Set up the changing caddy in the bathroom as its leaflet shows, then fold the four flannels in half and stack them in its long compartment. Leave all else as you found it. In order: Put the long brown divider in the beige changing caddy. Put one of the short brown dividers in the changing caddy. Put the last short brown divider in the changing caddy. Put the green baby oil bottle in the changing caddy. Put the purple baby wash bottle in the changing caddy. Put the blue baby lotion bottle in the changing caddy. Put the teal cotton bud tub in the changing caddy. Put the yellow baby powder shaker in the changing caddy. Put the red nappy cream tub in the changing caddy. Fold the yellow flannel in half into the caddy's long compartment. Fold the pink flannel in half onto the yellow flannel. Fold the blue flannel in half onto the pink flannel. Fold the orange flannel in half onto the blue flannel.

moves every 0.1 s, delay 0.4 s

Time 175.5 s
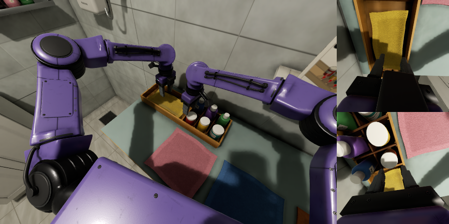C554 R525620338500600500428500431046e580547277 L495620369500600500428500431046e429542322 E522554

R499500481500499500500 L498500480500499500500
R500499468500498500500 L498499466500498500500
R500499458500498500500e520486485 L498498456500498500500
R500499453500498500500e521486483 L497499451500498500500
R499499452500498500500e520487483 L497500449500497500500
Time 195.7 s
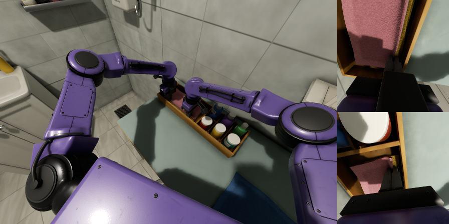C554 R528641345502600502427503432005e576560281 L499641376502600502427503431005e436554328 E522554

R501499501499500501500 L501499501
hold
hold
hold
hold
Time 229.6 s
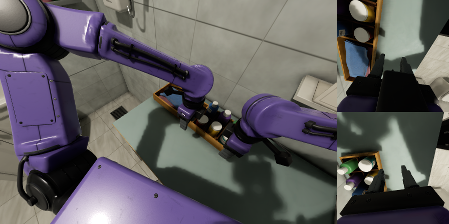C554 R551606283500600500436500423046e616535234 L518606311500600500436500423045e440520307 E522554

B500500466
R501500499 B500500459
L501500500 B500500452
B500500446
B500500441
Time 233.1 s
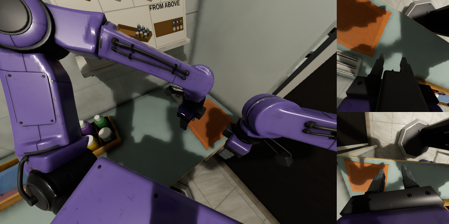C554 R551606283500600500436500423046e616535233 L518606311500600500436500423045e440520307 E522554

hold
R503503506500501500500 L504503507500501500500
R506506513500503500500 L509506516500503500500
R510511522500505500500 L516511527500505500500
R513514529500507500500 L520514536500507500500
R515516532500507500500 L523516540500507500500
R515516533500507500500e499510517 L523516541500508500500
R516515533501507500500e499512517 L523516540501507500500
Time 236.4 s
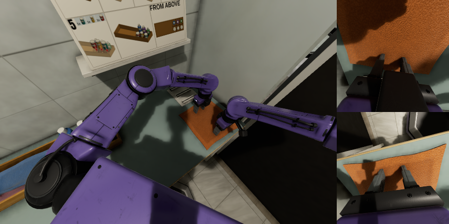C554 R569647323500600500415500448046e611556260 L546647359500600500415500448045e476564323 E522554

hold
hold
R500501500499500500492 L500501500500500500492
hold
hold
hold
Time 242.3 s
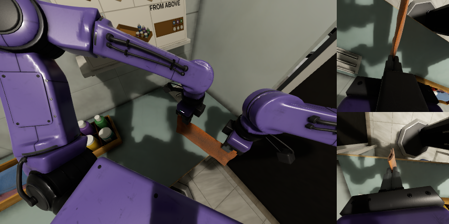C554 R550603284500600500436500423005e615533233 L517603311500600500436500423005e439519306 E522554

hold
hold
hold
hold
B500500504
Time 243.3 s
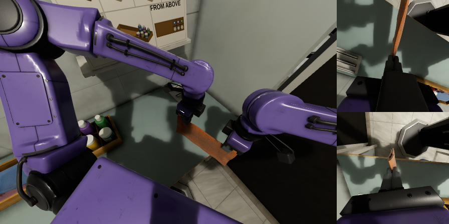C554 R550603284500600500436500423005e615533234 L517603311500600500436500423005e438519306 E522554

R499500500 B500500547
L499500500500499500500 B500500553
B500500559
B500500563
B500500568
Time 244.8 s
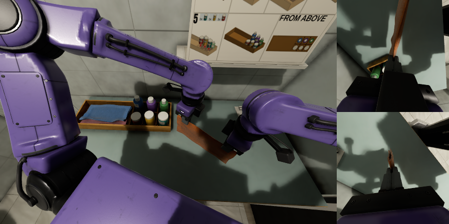C554 R550603284500600500436500423005e615533234 L517603311500600500436500423004e438519306 E522554

B500500578
B500500574
B500500570
B500500566
B500500561
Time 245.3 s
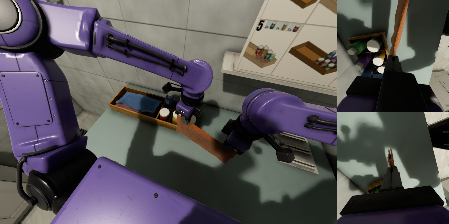C554 R550603284500600500436500423005e615533234 L517603311500600500436500423004e438519306 E522554

B500500556
B500500550
B500500543
B500500536
L501499500 B500500529
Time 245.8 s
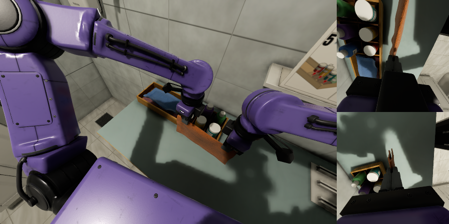C554 R550603284500600500436500423005e615533234 L517603311500600500436500423004e438519306 E522554

B500500522
B500500515
R501500499 L501500499
hold
hold
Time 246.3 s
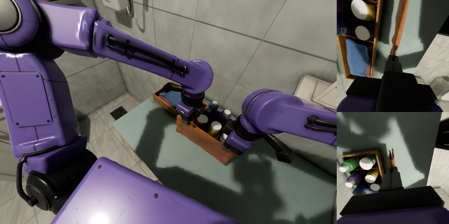C554 R550603284500600500436500423005e615533234 L517603311500600500436500423004e439519306 E522554

hold
hold
hold
hold
hold
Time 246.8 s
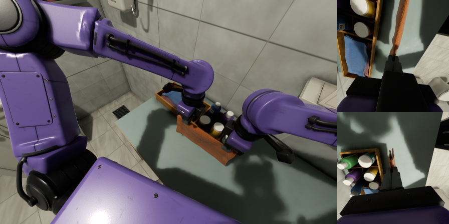C554 R550603284500600500436500423005e615533234 L517603311500600500436500423004e439519306 E522554

hold
R495499506 L495499506
R489499513501501499500 L490499514501501499500
R481498522 L483498524
R475498528502502499500 L477498531502502498500
R472497532502502499500e473491533 L474498535502502499500
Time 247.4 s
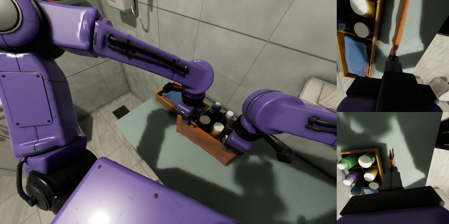C554 R550603284500600500436500423005e615533234 L517603311500600500436500423004e438519306 E522554

R471497533502502498500e471493533 L474498535502503499500
R472497533502502498500e470495531 L475497535502502499500
R472497533503502499500e469496528 L475497536502502498500
R472497533503502499500e469498526 L475497536502502498500
R472497532503502499500e468499525 L475498535502503499500
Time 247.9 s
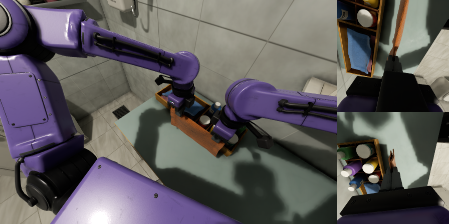C554 R540602296502600501434502425005e604529248 L508602324502600502434503425004e427523308 E522554

R475497533503503498500e468501523 L477498535503503499500
R477497534503503498500 L479497537503502498500
R482498536503502498500 L484497538503502497500
R488498538504502497500 L490497540504502497500
R497498540505501496500 L498498541504501496500e501511509
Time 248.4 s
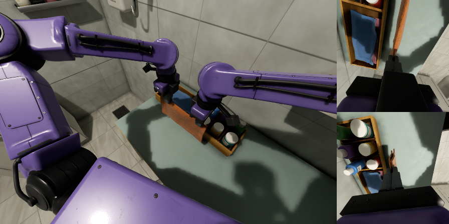C554 R527601311505600504432506427005e588527260 L496601340505600504431506428004e416530309 E522554

R505498540506501495500 L506498541505501496500e506510511
R512498539506501495500 L513499539505501495500
R518498537506501495500e492510510 L518499537506501495500
R523498534506501495500e497510508 L522499534506500495500
R526499533506500495500e499510507 L526498532506500494500
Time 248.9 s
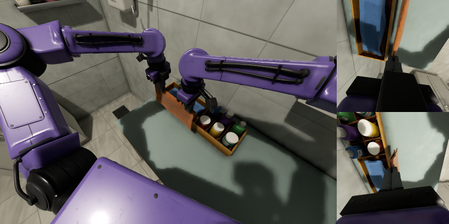C554 R521600328510599509430513430005e576530268 L491600358510599509430513430004e415535312 E522554

R528499532505500495500e499508506 L528498531506500494500
R528499530505500494500e499508506 L528499530506500494500
R527499530506500494500e499508506 L527499529506500495500
R526499529506500494500e498509506 L527499528506500495500
R526499528505500495500 L526499528505500494500
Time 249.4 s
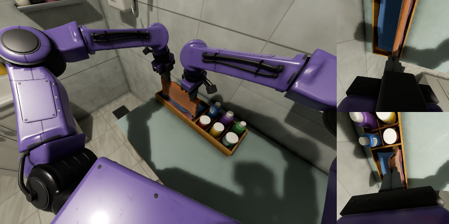C554 R529599345517597517430524432005e573535272 L500599375517597516430524432004e424537318 E522554

R525500527505500495500 L526499528505500494500
R524501527505500495500 L525500527505500495500
R524502526505500495500 L524501526505500495500
R523503525504500496500 L523503524505500495500
R521505523504500496500 L522506522505500495500
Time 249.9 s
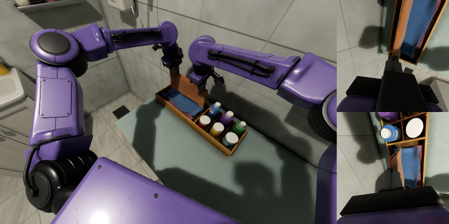C554 R542599359525594524433535435005e572539275 L512599389525594524433534435004e435541323 E522554

R516511518504500497500e499514507 L517511517
R510517512503500497500e501513505 L512516512503500498500
R505521506 L506519506
R502521502 L503521502501500499500
R500518500 L500518500
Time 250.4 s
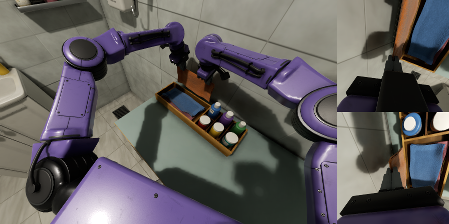C554 R552601370531590530435543437005e570545278 L522601401531590530435543437004e446547326 E522554

R500514499 L500514499
R500508499 L500507499
L500503499
hold
hold
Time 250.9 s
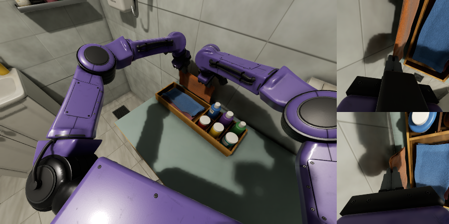C554 R554610373533589531436545438005e570549280 L524610403532589531436545438004e447551327 E522554

hold
hold
hold
hold
hold
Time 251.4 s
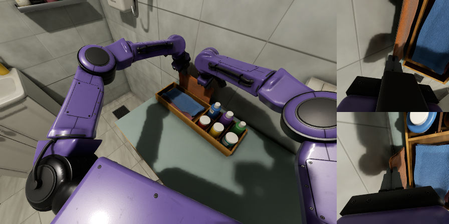C554 R554611372533589531436545438005e570549280 L524611403532589531436545438004e447551327 E522554

hold
hold
hold
hold
hold
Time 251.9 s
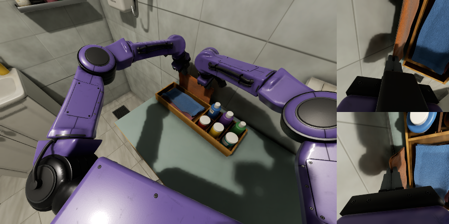C554 R554611372533589531436545438005e570549280 L524611403532589531436545438004e447551327 E522554

hold
hold
hold
hold
hold
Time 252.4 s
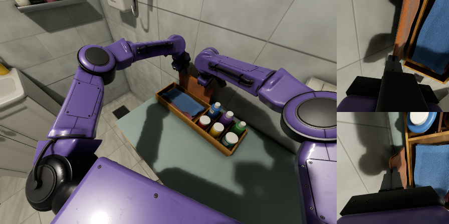C554 R554611372533589531436545438005e570549280 L524611403532589531436545438004e447551327 E522554

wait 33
R497501497 L497501497
R493503493499500501500 L493503493499500500500e490500501
R488505488499500502500 L488505488499500501500e484498500
R484507484498500502500 L484506485498500502500
R482508482498500502500 L482508483498500503500
R481508482497500503500 L482508482497500503500
R482508483497500503500 L482509482497500503500
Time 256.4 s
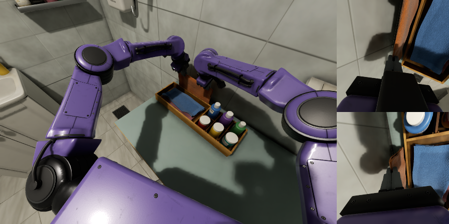C554 R552612370532590531436544438005e571548279 L522612401532590531436544438004e444550327 E522554

R482509483497500503500e502499499 L482509483497500503500
R483510483497500503500e502500500 L483510484497500503500
R483511484497500503500e502501500 L483511484497500503500
R485512485497500503500 L484512485497500503500
R485513485497500503500 L485513485497500503500
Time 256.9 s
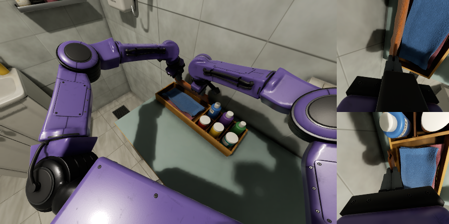C554 R543616362528592527434539436005e571546278 L514616393528592527434539436004e435547325 E522554

R486513486497500504500 L486513486497500503500
R486513486496500504500 L486513487497500503500
R488514488 L488514488497500503500
R489515489497500503500 L489514489497500503500
R491515491497500503500 L490515491497500503500e496506501
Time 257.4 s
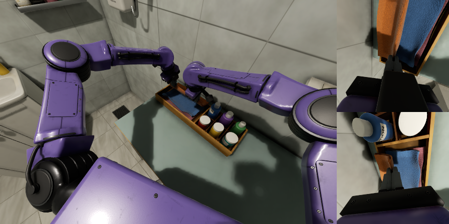C554 R536622355524594523432533434005e572546278 L506622386524594523432533434004e429546324 E522554

R492515492 L492515492497500503500
R493515493498500502500 L493515493497500503500
R493514493498500502500 L493514493
R493512493498500502500 L493512493498500502500
R493509493498500502500 L493510493498500502500
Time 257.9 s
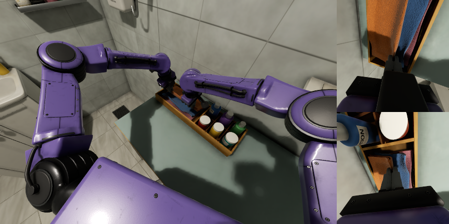C554 R531628350519596519431527433005e571548279 L501628381520596519431527433004e427548324 E522554

R493507493498500502500e501505502 L493508493498500502500
R493506493498500502500e503505501 L493506493498500502500
R494505494499500502500 L494504495
R496504496499500502500 L496503496499500502500
hold
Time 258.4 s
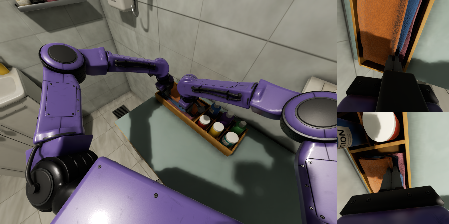C554 R528634347517597516430523432005e571550280 L498634378517597516430523432004e426549324 E522554

hold
R500500499
hold
L499500499
hold
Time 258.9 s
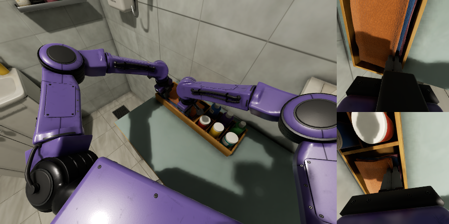C554 R526636346515598515430521432005e571551280 L496635376515598515430521432004e425548324 E522554

R500500500500500500510 L500500500500500500510
R500499500500500500506 L500500500500500500505
R500499500500500500505 L500499500500500500516
R501498501 L500499500
L501499501
L501499501
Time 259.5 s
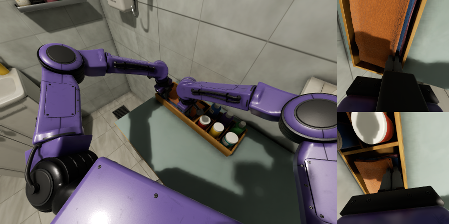C554 R526636345515598515430521432015e571551280 L496635376515598515430521432004e425548324 E522554

hold
hold
hold
hold
R499498499 L499498499
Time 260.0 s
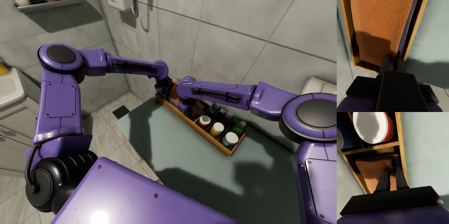C554 R526635346515598515430521432020e571551280 L497635376515598515430521432020e425548324 E522554

R499496498 L498496498
R497492497 L497493497
R496490496500500500504 L496490496500500500503
R495488495 L495488495
R494486494499500500503 L494486493499500500504
R492484492 L492484492
R490482490499500501508 L491482491499500501507e487495493
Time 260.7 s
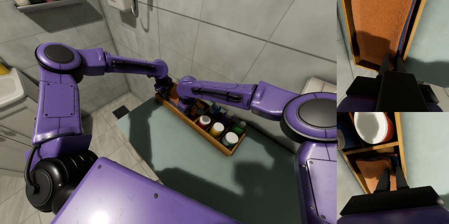C554 R526633345515598515430521432021e571549280 L496633376515598515430521432021e424547323 E522554

R488481488499500501500 L489481488
R486480486498500501511e499490495 L486479486498500502511
R483478484498500502500e498489495 L483478483498500502500
R481477482498500502513e498488494 L480478481497500503514
R479476479497500503500 L478477479497500503500
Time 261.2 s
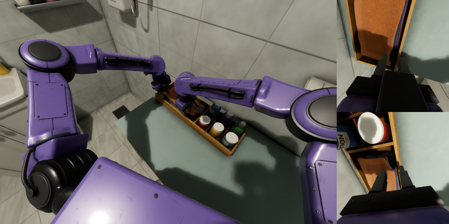C554 R522626342514598514430520432035e570544278 L492626372514598514430520432035e418544319 E522554

R477476477497500503514 L477476478497500503514
R476475477497500503500 L476475477497500503500
R476476477497500503507 L476475477496500504507
R480480481497500503500 L480479480
R485485485e497494497 L485484485497500503500
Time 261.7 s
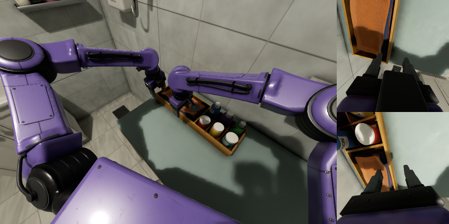C554 R513615333511599510429515431072e569538275 L484616364511599511429515431072e408541312 E522554

R492491492 L492491492
L497497497
L500500499
hold
hold
